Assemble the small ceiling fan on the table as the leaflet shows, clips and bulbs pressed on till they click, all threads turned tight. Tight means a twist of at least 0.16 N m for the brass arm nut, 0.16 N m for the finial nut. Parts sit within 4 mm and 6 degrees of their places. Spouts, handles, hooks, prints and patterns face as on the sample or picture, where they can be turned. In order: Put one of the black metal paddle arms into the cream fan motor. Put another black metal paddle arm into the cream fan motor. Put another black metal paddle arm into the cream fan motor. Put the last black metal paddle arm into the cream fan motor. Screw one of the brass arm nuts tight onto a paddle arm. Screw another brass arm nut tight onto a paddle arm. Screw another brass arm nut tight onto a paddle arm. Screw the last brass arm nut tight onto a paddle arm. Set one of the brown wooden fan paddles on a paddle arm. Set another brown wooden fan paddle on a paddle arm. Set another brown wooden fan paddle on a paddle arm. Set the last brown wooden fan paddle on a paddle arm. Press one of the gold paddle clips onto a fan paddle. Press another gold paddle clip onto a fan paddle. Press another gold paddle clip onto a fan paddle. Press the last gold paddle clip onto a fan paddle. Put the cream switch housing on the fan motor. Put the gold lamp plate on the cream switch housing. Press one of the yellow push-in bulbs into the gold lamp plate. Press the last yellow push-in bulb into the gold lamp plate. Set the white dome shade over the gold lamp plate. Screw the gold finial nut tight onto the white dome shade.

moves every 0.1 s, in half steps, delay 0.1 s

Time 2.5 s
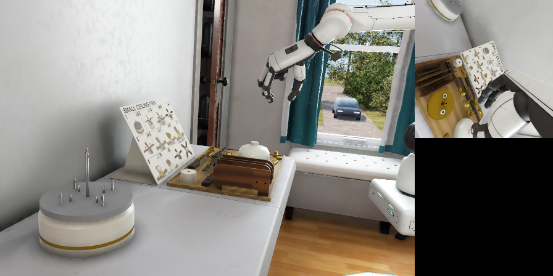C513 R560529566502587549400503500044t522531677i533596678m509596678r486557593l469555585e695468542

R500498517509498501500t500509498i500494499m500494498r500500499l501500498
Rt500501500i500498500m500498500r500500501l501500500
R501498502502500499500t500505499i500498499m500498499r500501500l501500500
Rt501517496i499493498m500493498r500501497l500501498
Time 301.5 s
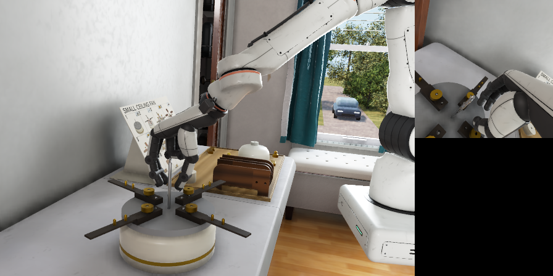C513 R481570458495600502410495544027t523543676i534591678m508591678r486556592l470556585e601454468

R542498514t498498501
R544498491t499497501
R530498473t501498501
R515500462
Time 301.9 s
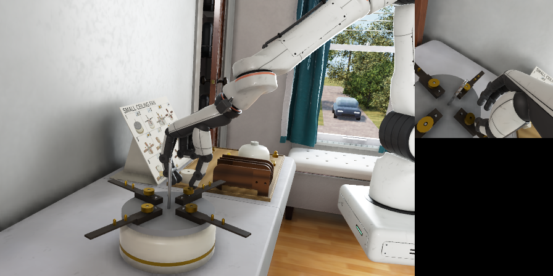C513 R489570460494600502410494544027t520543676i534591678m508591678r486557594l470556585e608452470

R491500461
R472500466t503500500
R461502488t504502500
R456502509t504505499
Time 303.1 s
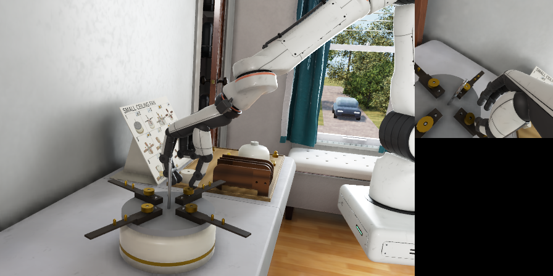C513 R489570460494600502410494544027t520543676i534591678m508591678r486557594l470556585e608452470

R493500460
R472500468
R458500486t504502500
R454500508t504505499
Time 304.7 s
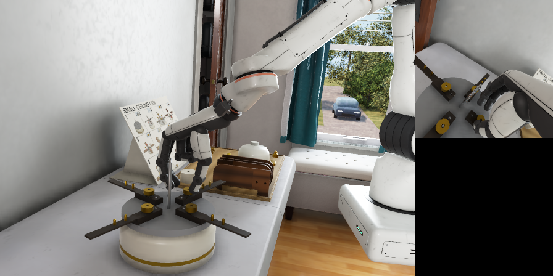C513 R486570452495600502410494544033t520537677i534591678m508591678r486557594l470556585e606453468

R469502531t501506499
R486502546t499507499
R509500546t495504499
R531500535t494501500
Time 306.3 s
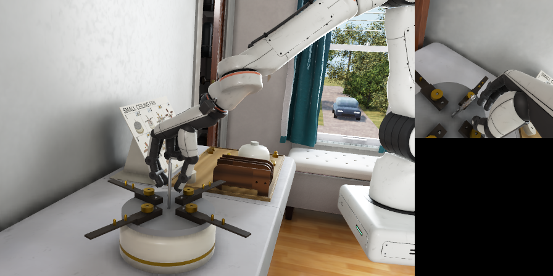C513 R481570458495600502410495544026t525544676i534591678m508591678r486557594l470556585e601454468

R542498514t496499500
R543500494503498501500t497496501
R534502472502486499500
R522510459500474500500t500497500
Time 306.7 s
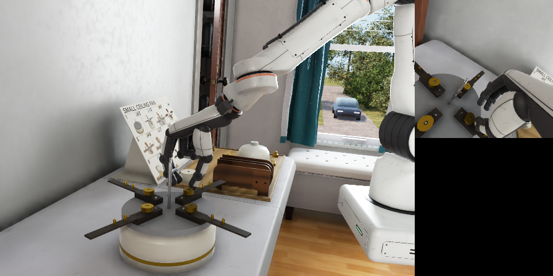C513 R489570460494600502409494542027t520543676i534591678m508591678r486557594l470556585e608452470

R511508468500478500500t502498500
hold
hold
R501500502
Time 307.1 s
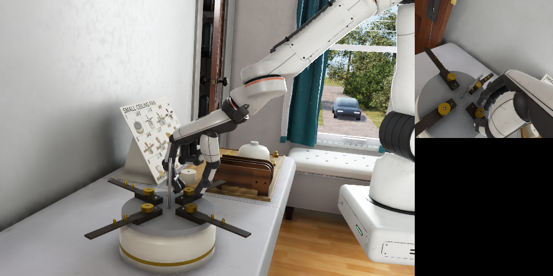C513 R491572454494600502405494531029t521541676i534591678m508591678r486557594l470556585e610452470

hold
R501498502
R496492501500512500500
R490488502499526498500
R480490493499522498500
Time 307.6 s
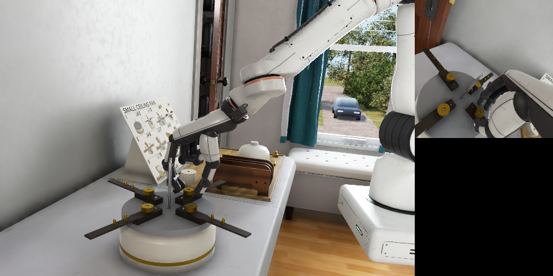C513 R491571454494600502406494534029t522541676i534591678m508591678r486557594l470556585e610452470

R469496482t500501500
R460498492500502500500
R457500511t500505500
R469500531
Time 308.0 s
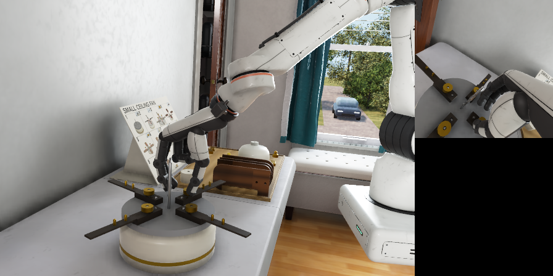C513 R485570452496600502410495543033t522537677i534591678m508591678r486557594l470556585e603453467

R488502546t498506499
R513500544
R531498535t497500499
R542496514t498498500
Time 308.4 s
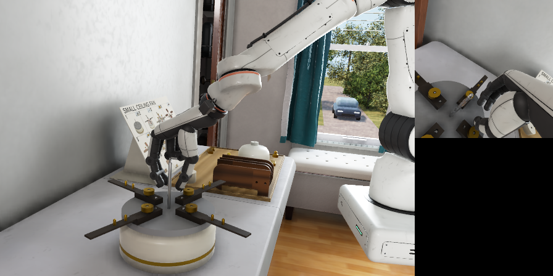C513 R481571459496600502410496543025t522545676i534591678m508591678r486557594l470556585e602454469

R545500493501500502500t499496501
R530498473
R515500462t501497501
R491500461t503497501
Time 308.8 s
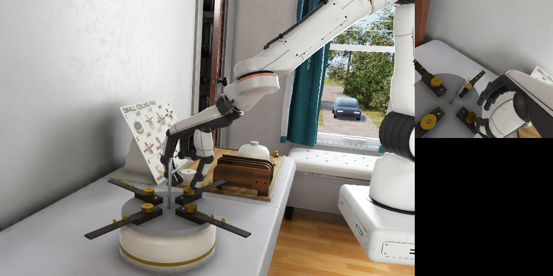C513 R489570458494600502410494543027t519543676i534591678m508591678r486557594l470556585e609452470

R472502466
R460502486t505500500
R456502509t504504499
R467500530t502505499
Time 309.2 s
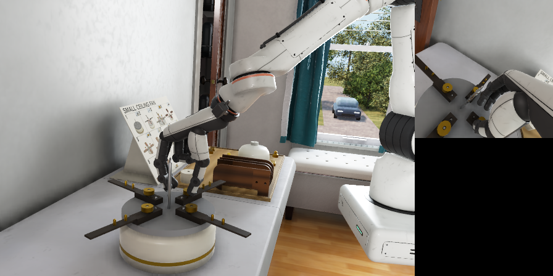C513 R485570452495600502410495543034t522536678i534591678m508591678r486557594l470556585e604453467

R485500544t499506499
R511500545
R532500537t493501499
R542498514t496499500
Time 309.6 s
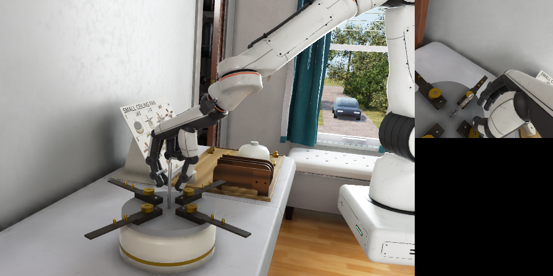C513 R481571459495600502410495543026t525544676i534591678m508591678r486557594l470556585e602454469

R545500493t495495501
R531500475t498495501
R515500462t500496501
R491500461t501496501
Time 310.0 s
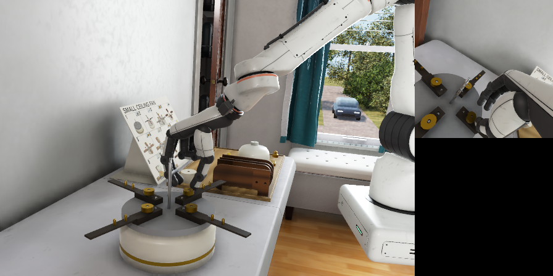C513 R489570458494600502410494543027t519543676i534591678m508591678r486557594l470556585e609452470

R472500466t503498501
R458500486
R456500509t505505500
R468500532t502507499
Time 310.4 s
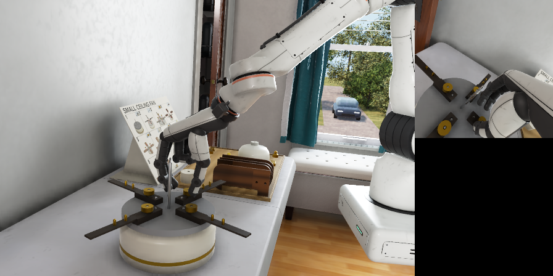C513 R485570452495600502410495543035t521535678i534591678m508591678r486557594l470556585e603453467

R486500546t499509498
R509500546t496505499
R531500540t492503499
R542500520t492501500
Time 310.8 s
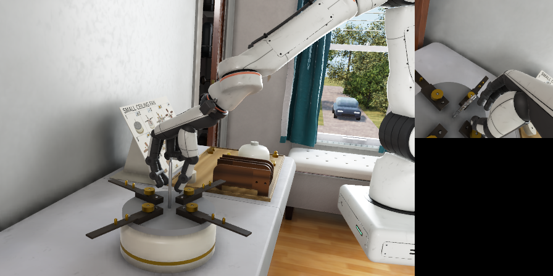C513 R481570458495600502410495544026t527544676i534591678m508591678r486557594l470556585e602454469

R545500495t494495501
R538504470502486499500t497492501
R524510456500472500500t500493501
R512510465500478500500t503493501
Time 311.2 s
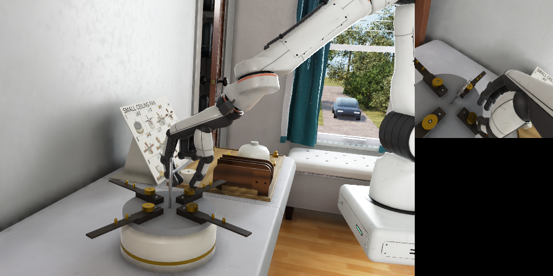C513 R490571458494600502409494540024t517546675i534591678m508591678r486557594l470556585e609452470

R505504485500490500500t504497501
Rt503500500
hold
Rt501503500m501499500
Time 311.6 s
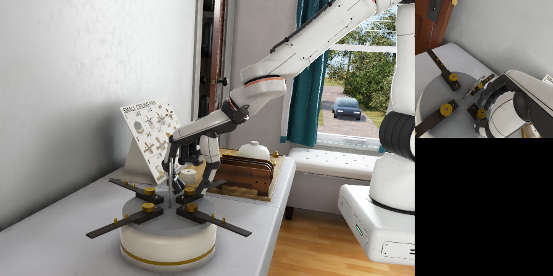C513 R491572454494600502405494530031t520539677i534591678m508591678r486557594l470556585e610452470

R501498504500492500500t501508500i500494500m501495500
R504500505501482502500t500510500i500491500
R504502505501478502500t500504500i500496500m500495500
R504502505501480502500t500498500i500496500m500495500
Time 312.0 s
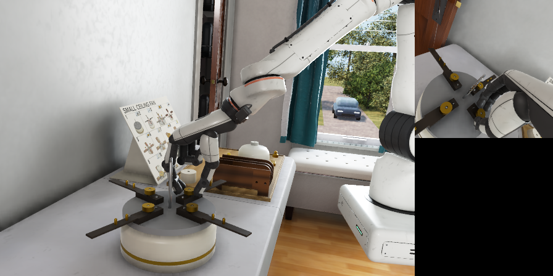C513 R491572454494600502403494524021t522545677i534587678m509587678r486557594l470556585e611452471

R501500504501486502500t501510497i499497499m499496498r500500499l500500499
Rt502526491i498490496m499491495r500500496l500500496
Rt504538485i497484493m499485492l501500496
Rm499487494r500500496l501501496
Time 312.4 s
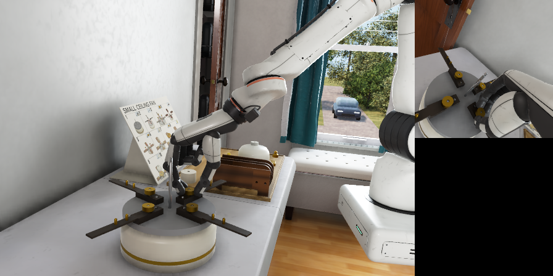C513 R492573454493600502401493513015t522547676i533584678m509583676r486557592l470556584e612451472

R501498502500512500500i497483494m499487494r500500496l501501496
R500498500500530500500r500500496
R498498501500548500500r500501496l501501497
R498498501502564499500r499501496l500501497
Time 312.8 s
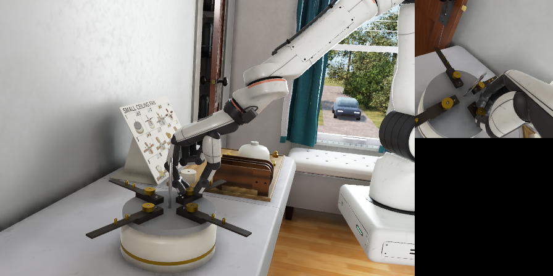C513 R492573454493600502403493523012t520549676i534583677m508582676r486557587l470557578e611451471

R498498501502572499500t507533487i497485494r499501496l500501497
R498498501502572499500t509531488i497486495r499501496l500501497
R499498503502570499500t509530489i497487495m500487494l500501497
R499498503501570497500t510529489r500502498
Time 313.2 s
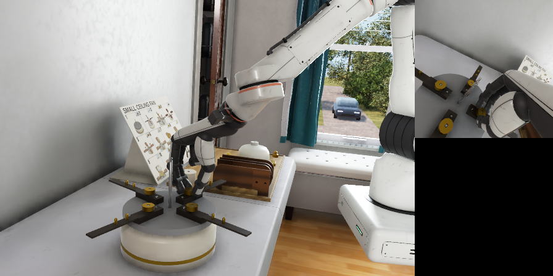C513 R491573454494600505426493567012t517549675i534582677m508583676r486558582l469558575e603454465

R500498500501556497500t510529490i497488496m500488495l500501498
R501498502501540497500t512528490r500502499l500501499
R501498502500524500500r499502499
R503498501500510500500t514527491i497489496
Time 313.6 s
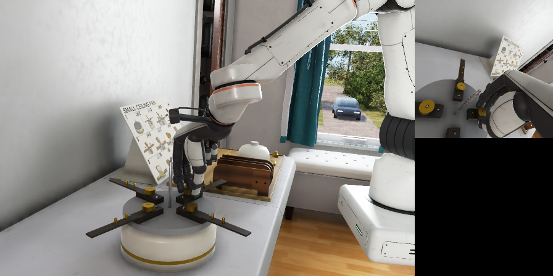C513 R491573454498600507458493591013t514549675i534582677m509584677r486560580l469559572e592458459

Rt515526491i497490496
Rt515525492m499487495
Rt516524492m499488495
Ri497490496
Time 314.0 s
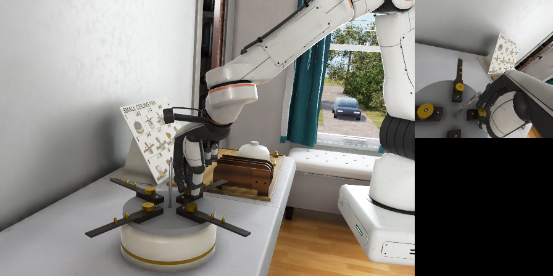C513 R491573454498600507461493592013t515549675i534582677m509585677r485561580l469560572e591459458

Rt510515496i498494498m500493497
R501498504t501503500i500499500m500499500
Rt499499500i500501500m500501500
Rt499499500i500501500m500502500
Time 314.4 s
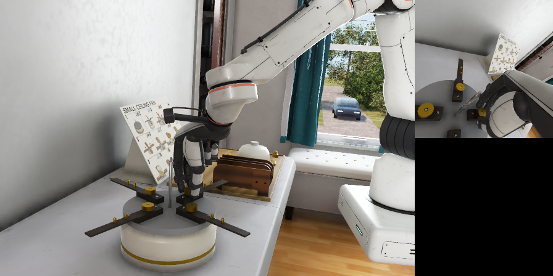C513 R491572454498600507461493592015t515548676i534582677m508585677r485561580l469560572e591459458

Rt500499500i500502500m500502500
Rt500498500i500502500m500503500
Rt501497499i500504500
Ri500503500
Rt502498500r500499502l501498503
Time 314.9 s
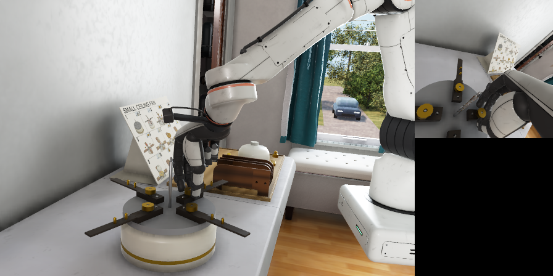C513 R491573454498600507462493592021t514545676i534586677m508589678r485561580l469560572e591459458

Rt504499501i500502500m501501500r500499505l500498505
Rt505500501r501498505l500497508
Rt504500501r501498509l500499505
Rr500498507l501500504
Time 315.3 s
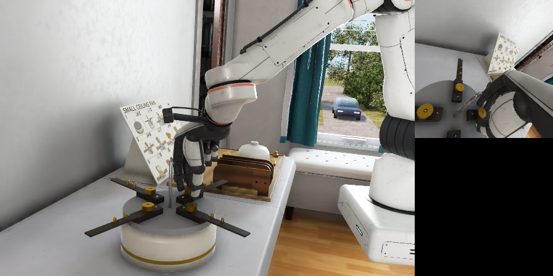C513 R491573454498600507462493592025t518543676i534589677m509590678r486559584l468557577e591459458

R501498502t502500500r499500505l501500502
R501498502500496500500t501500500r499500503l501500502
R503498501500484500500r500500503l500500502
R503498503500466500500i500501500l500500502
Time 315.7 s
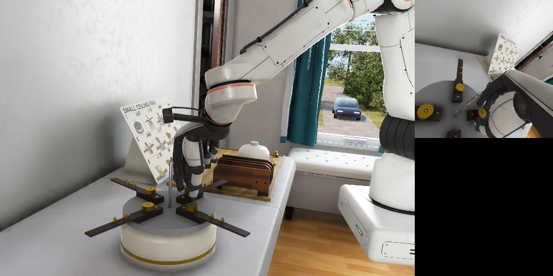C513 R491573454498600507461493592025t521543676i534589677m509590678r486558591l469557581e591459458

R503498503498444501500
R504496505498428501500l501499501
R504494505499418503500l501499501
R503496503499420503500
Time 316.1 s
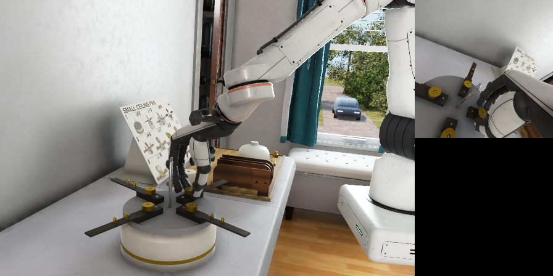C513 R491573454496600506429493570026t521543676i534590677m509590678r486557594l469557583e600455464

R503496503497428503500l501499501
R503496503497440503500
R501494504499460503500
R501496504498478501500
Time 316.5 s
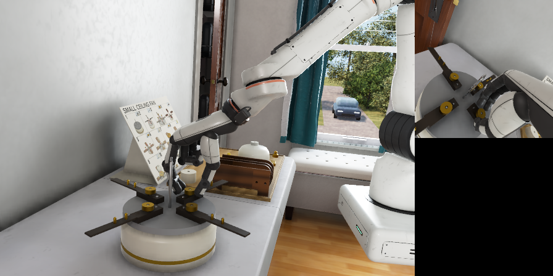C513 R491572454493600503403493524027t521542677i534590677m509590678r486557594l470555584e611452471

R501496502498490501500
hold
hold
R503500501t500501500
